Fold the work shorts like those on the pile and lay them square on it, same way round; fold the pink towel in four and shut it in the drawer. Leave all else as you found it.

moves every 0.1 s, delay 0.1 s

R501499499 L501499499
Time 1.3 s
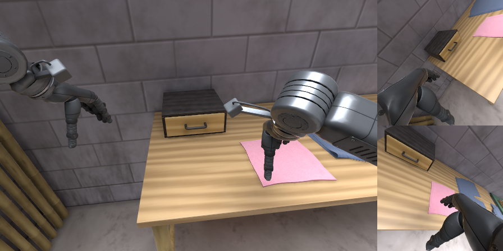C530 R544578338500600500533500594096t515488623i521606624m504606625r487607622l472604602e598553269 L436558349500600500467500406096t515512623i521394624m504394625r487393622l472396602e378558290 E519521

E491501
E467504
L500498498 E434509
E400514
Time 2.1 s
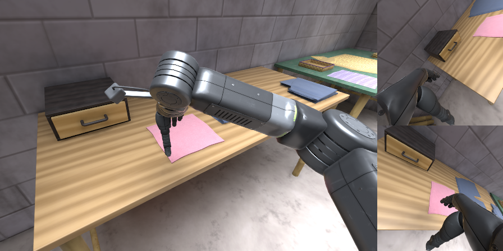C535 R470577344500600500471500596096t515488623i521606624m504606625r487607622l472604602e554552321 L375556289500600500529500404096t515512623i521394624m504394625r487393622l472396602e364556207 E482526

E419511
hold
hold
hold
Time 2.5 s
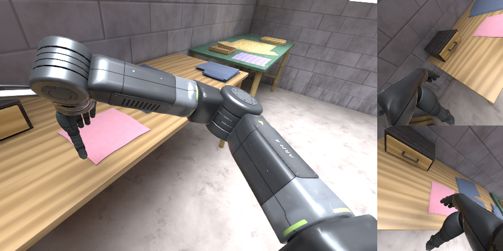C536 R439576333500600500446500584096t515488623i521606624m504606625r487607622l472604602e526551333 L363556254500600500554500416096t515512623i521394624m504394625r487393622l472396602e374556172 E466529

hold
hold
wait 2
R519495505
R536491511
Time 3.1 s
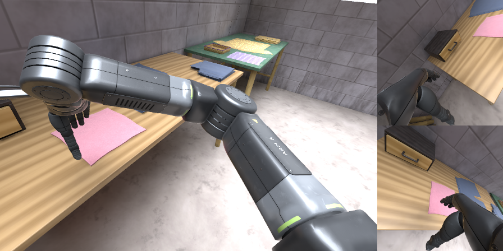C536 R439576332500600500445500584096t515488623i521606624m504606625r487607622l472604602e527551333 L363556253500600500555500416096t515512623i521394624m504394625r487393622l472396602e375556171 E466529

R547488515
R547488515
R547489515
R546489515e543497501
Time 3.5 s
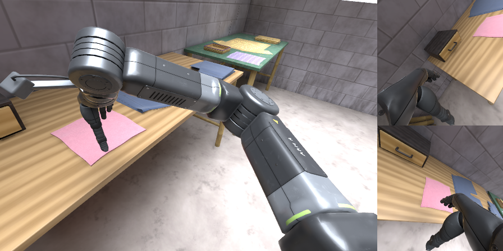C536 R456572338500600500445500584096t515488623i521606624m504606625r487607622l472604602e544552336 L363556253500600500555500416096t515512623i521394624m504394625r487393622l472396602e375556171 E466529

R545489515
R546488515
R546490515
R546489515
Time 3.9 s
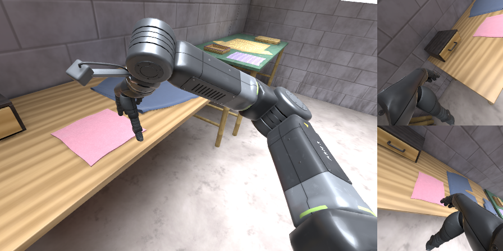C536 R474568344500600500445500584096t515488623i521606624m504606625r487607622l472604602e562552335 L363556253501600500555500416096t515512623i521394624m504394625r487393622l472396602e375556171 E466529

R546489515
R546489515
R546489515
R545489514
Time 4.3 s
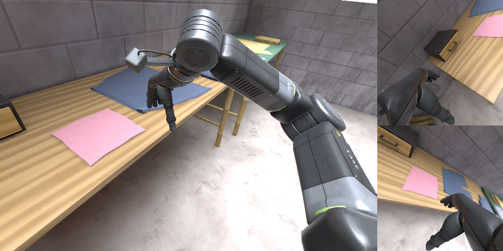C536 R492565350500600500445500584096t515488623i521606624m504606625r487607622l472604602e578553330 L363556253501600500555500416096t515512623i521394624m504394625r487393622l472396602e375556171 E466529

R546489515 L501499500
R545489515
R546489515
R546489514
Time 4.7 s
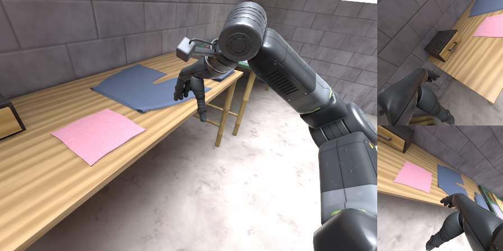C536 R510560356500600500445500584096t515488623i521606624m504606625r487607622l472604602e591554323 L363556253500600500555500416096t515512623i521394624m504394625r487393622l472396602e374556172 E466529

R546488514
R543489513
R528493509
hold
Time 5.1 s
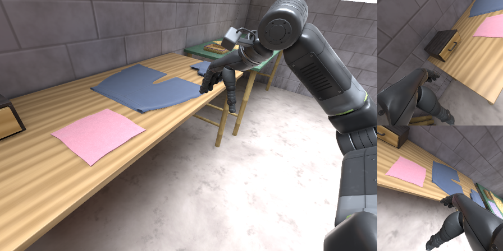C536 R528556361500600500445500584096t515488623i521606624m504606625r487607622l472604602e600554316 L362556253500600500555500416096t515512623i521394624m504394625r487393622l472396602e374556172 E466529

hold
hold
hold
hold
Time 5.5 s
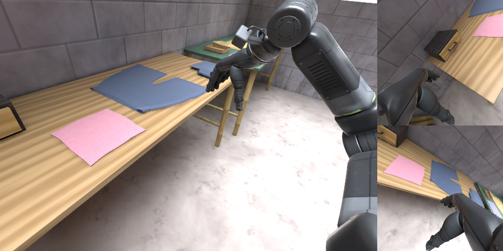C536 R529556362500600500445500584096t515488623i521606624m504606625r487607622l472604602e600554316 L363556253500600500555500416096t515512623i521394624m504394625r487393622l472396602e374556172 E466529

R501498499
hold
R501498498
hold
hold
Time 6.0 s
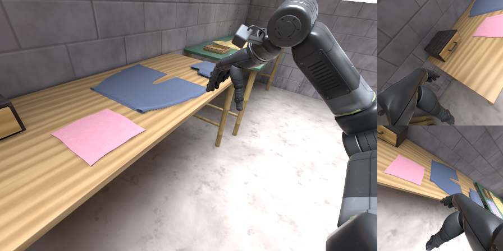C536 R529556362500600500445500584096t515488623i521606624m504606625r487607622l472604602e600554316 L363556253500600500555500416096t515512623i521394624m504394625r487393622l472396602e374556172 E466529

hold
R500499500 B500499500
B501496501
B502492502
B504487503
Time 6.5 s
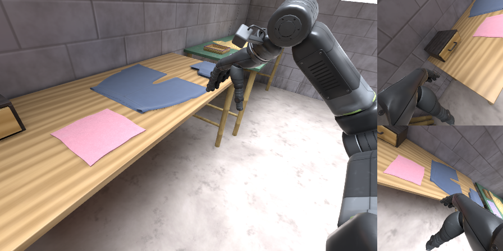C536 R529556362500600500445500584096t515488623i521606624m504606625r487607622l472604602e601554317 L363556254501600500555500416096t515512623i521394624m504394625r487393622l472396602e375556172 E466529

B505482504
B507477506
B508473507
B509469508
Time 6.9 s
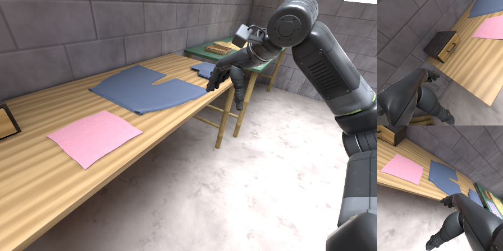C536 R529556362500600500445500584096t515488623i521606624m504606625r487607622l472604602e601554318 L363556254500600500555500416096t515512623i521394624m504394625r487393622l472396602e376556173 E466529

B510465509
B511460510
B512456510
B513453511
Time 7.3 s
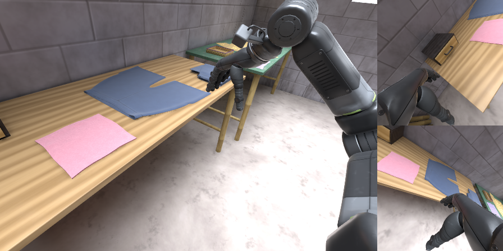C536 R529556362500600500445500584096t515488623i521606624m504606625r487607622l472604602e602554319 L363556253501600500555500416096t515512623i521394624m504394625r487393622l472396602e377556173 E466529

B514450512
B515446514
B516443514
B518440515
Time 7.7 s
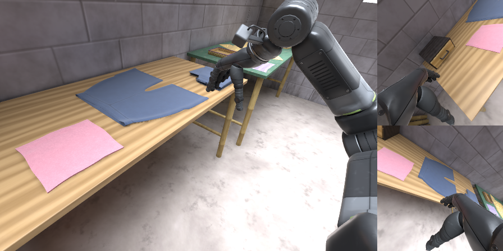C536 R529556362500600500445500584096t515488623i521606624m504606625r487607622l472604602e602554320 L363556253501600500555500416096t515512623i521394624m504394625r487393622l472396602e377556174 E466529

R502500501 B518438515
B519434517
B519433517
B520430517
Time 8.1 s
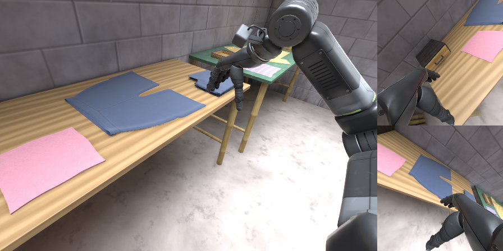C536 R529556362500600500445500584096t515488623i521606624m504606625r487607622l472604602e602554320 L363556253500600500555500416096t515512623i521394624m504394625r487393622l472396602e377556174 E466529

B521428517
B521427518
B522426519
B522426519
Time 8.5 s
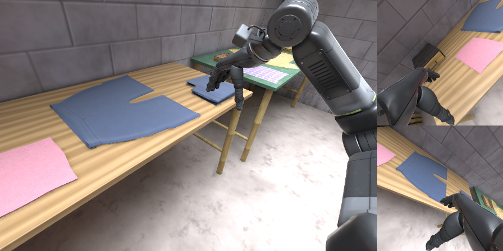C536 R529556362500600500445500584096t515488623i521606624m504606625r487607622l472604602e602554320 L362556253500600500555500416096t515512623i521394624m504394625r487393622l472396602e377556174 E466529

B522424519
B522423519
B522424518
B522425518
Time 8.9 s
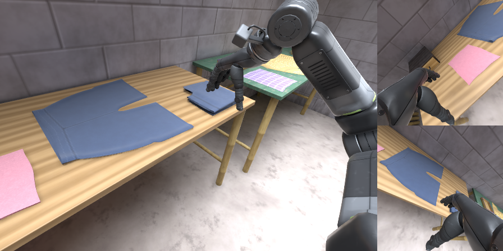C536 R529556362500600500445500584096t515488623i521606624m504606625r487607622l472604602e602554320 L362556253500600500555500416096t515512623i521394624m504394625r487393622l472396602e377556174 E466529

B522424519
B522426519
B522426518
B521428517
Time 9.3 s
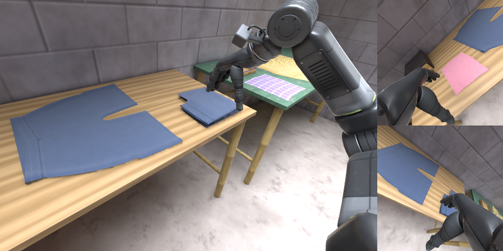C536 R529556362500600500445500584096t515488623i521606624m504606625r487607622l472604602e602554320 L362556253500600500555500416096t515512623i521394624m504394625r487393622l472396602e377556174 E466529

B520430517
B519432517
B519433517
B518436516
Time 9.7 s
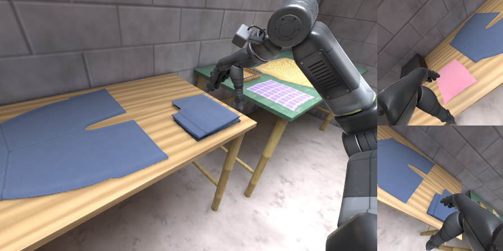C536 R529556362500600500445500584096t515488623i521606624m504606625r487607622l472604602e602554319 L362556253500600500555500416096t515512623i521394624m504394625r487393622l472396602e377556173 E466529

B518439515
B517442514
B516444514
B515448513
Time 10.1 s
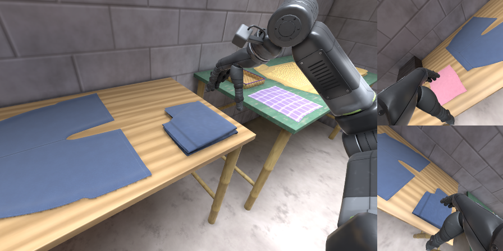C536 R529556362500600500445500584096t515488623i521606624m504606625r487607622l472604602e601554319 L362556253500600500555500416096t515512623i521394624m504394625r487393622l472396602e376556173 E466529

B514452512
B513456511
B511459510
B510463509
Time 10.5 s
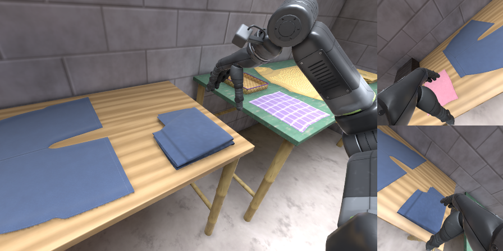C536 R529556362500600500445500584096t515488623i521606624m504606625r487607622l472604602e601554318 L362556253500600500555500416096t515512623i521394624m504394625r487393622l472396602e376556172 E466529

B509467508
B508471507
B507476506
B506480505
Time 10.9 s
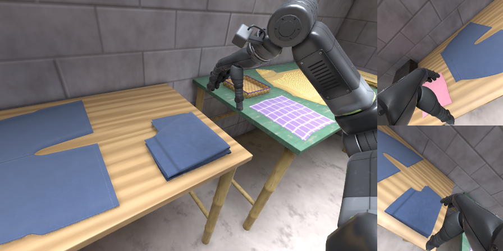C536 R529556362500600500445500584096t515488623i521606624m504606625r487607622l472604602e600554317 L362556253500600500555500416096t515512623i521394624m504394625r487393622l472396602e375556172 E466529

B504485504
B502490502
B501494501
hold
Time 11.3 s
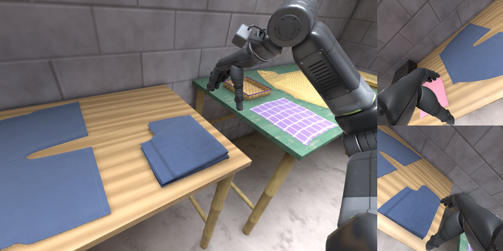C536 R529556361500600500445500584096t515488623i521606624m504606625r487607622l472604602e600554316 L362556253500600500555500416096t515512623i521394624m504394625r487393622l472396602e374556171 E466529

hold
hold
E507501
E529505
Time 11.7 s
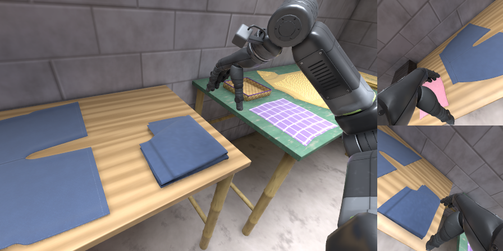C536 R529556362500600500445500584096t515488623i521606624m504606625r487607622l472604602e600554316 L363556253500600500555500416096t515512623i521394624m504394625r487393622l472396602e374556172 E466529

E562510
E593516
E610518
E605518
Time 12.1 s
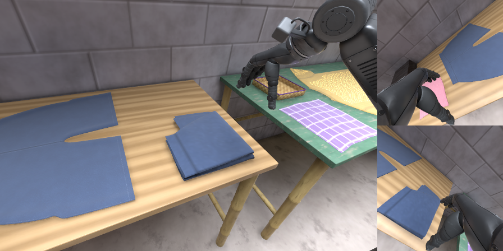C540 R561555350500600500468500595096t515488623i521606624m504606625r487607622l472604602e619553288 L373555287500600500532500405096t515512623i521394624m504394625r487393622l472396602e364555205 E480531

E581514
hold
hold
hold
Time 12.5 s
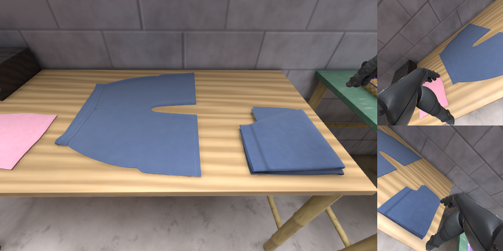C544 R597553324500600500500500600096t515488623i521606624m504606625r487607622l472604602e632551247 L399553324500600500500500400096t515512623i521394624m504394625r487393622l472396602e364553249 E499534

hold
hold
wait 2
E500507
E500529
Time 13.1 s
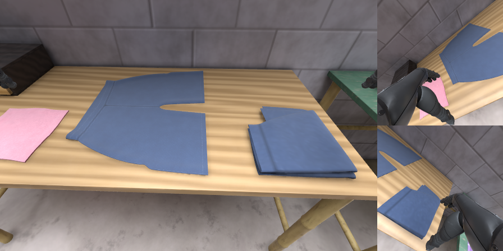C544 R599553322500600500501500600096t515488623i521606624m504606625r487607622l472604602e632551245 L400553325500600500499500400096t515512623i521394624m504394625r487393622l472396602e364553251 E500535

E500561
E500593
E500609
E500606
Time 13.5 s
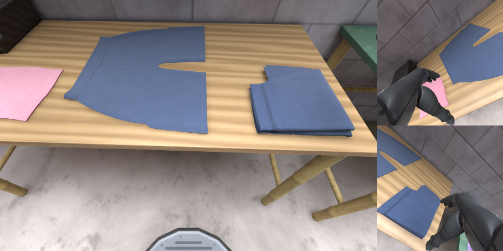C562 R598547327500600500501500600096t515488623i521606624m504606625r487607622l472604602e632545249 L400547329500600500499500400096t515512623i521394624m504394625r487393622l472396602e364547255 E500553

E500581
hold
hold
hold
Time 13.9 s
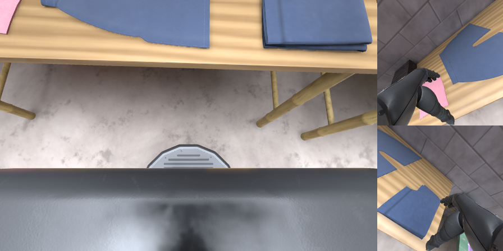C578 R598543332500600500501500600096t515488623i521606624m504606625r487607622l472604602e632541255 L400543334500600500499500400096t515512623i521394624m504394625r487393622l472396602e364543259 E500568

hold
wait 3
E500493
E500470
E500439
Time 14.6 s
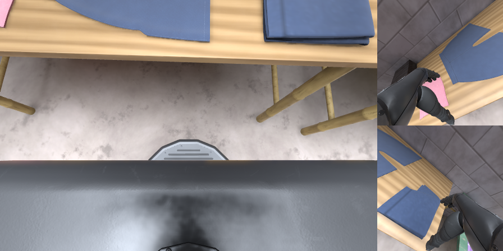C577 R598543332500600500501500600096t515488623i521606624m504606625r487607622l472604602e632541255 L400544334500600500499500400096t515512623i521394624m504394625r487393622l472396602e364544259 E500568

E500411
E500401
E500413
E500444
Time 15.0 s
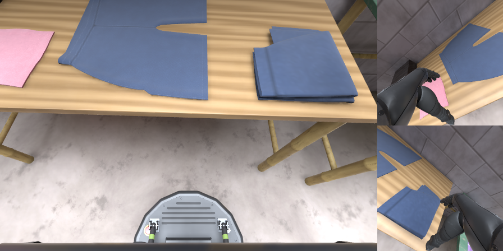C558 R598548325500600500501500600096t515488623i521606624m504606625r487607622l472604602e632547248 L400549328500600500499500400096t515512623i521394624m504394625r487393622l472396602e364549254 E500548

hold
hold
hold
hold
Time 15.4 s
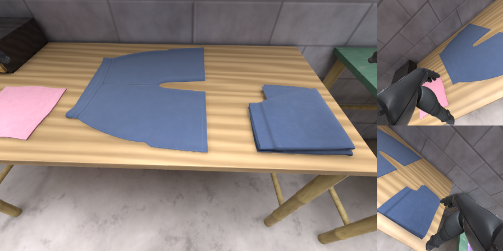C549 R598551323500600500501500600096t515488623i521606624m504606625r487607622l472604602e632549246 L400551326500600500499500400096t515512623i521394624m504394625r487393622l472396602e364551252 E500540

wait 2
B500501500
B503508500
B507521499
B512535497
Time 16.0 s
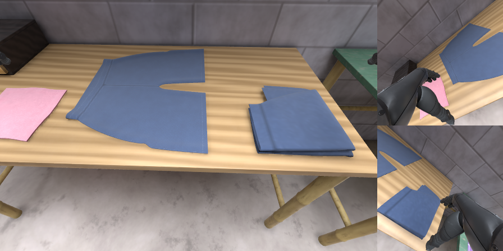C549 R598551324500600500501500600096t515488623i521606624m504606625r487607622l472604602e630549247 L400551326500600500499500400096t515512623i521394624m504394625r487393622l472396602e361551253 E500540

B516548496
B519555496
B521559496
B520557496
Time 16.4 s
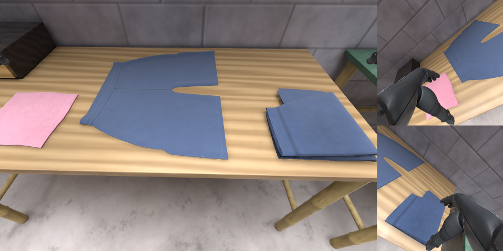C549 R598551324500600500501500600096t515488623i521606624m504606625r487607622l472604602e629549248 L399552326500600500499500400096t515512623i521394624m504394625r487393622l472396602e361551253 E500540

B518553497
B515544497
B511532498
B506518499
